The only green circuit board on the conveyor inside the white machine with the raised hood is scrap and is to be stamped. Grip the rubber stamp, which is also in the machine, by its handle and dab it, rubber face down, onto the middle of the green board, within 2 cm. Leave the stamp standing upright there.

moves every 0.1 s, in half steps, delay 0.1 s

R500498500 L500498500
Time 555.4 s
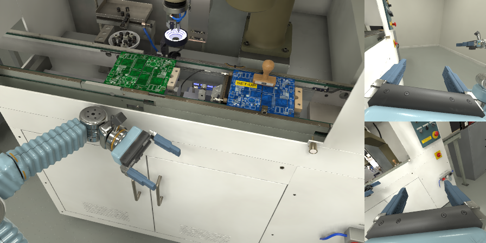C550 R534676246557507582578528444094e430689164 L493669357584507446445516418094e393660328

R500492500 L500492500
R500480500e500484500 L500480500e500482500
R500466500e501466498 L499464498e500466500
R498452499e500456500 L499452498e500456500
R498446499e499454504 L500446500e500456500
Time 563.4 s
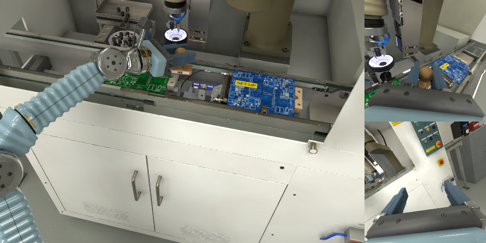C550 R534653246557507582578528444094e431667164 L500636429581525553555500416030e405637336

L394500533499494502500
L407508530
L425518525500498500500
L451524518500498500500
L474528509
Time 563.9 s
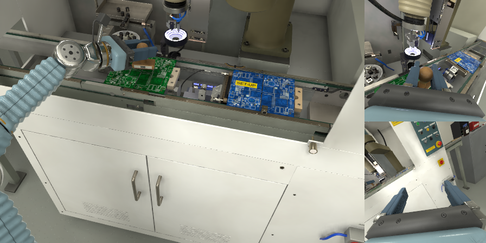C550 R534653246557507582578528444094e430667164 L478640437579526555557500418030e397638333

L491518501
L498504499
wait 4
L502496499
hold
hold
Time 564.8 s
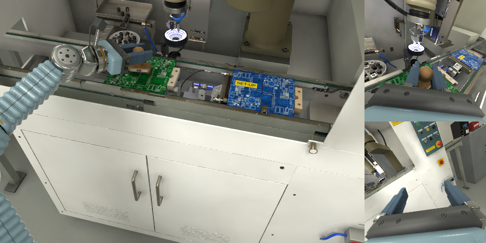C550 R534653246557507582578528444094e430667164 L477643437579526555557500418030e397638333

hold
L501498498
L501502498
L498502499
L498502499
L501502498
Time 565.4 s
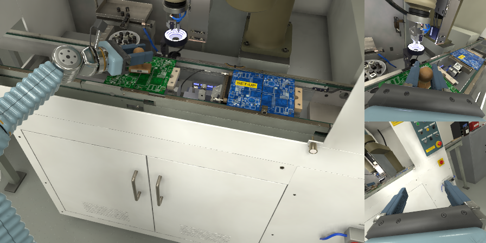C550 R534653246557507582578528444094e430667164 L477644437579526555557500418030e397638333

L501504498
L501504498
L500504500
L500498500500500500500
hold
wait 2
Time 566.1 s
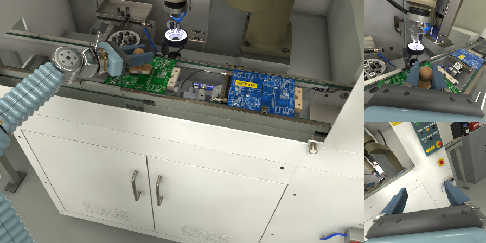C550 R534653246557507582578528444094e430667164 L477644437579525556558500418030e396638333

hold
hold
L501498498500500500518
hold
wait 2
L498496499500500500524
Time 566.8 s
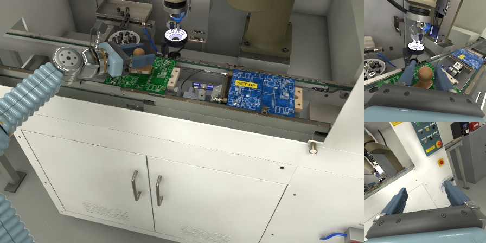C550 R534653246557507582578528444094e430667164 L477644437579525556558500418048e396638333

L490492493
L474488482
L457484468
L446480458
L435474451
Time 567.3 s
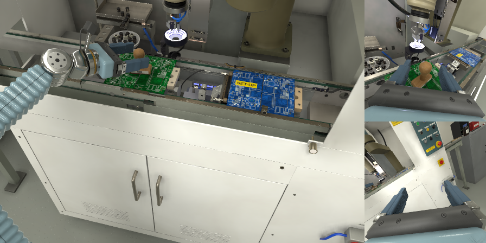C550 R534653246557507582578528444094e430667164 L469642431579525556558500418072e389639327

L426470446
L425470446
L428472447
L438476456
L454482465
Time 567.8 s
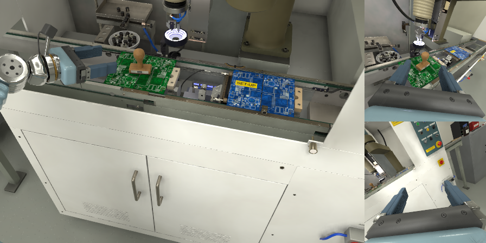C550 R534653246557507582578528444094e430667164 L450635418579525556558500418072e378641313

L475490480
L490494493
hold
L502498501
hold
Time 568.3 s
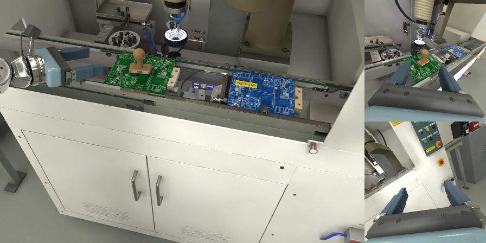C550 R534653246557507582578528444094e430667164 L446634416579525556558500418072e377642310

hold
hold
L502498501
hold
hold
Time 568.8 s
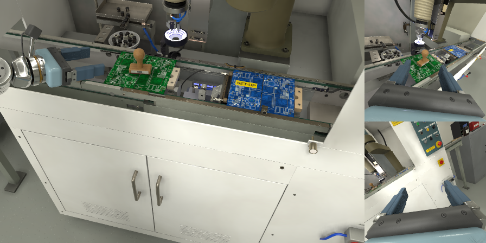C550 R534653246557507582578528444094e430667164 L447634416579525556558500418072e377642311

L500498500
done
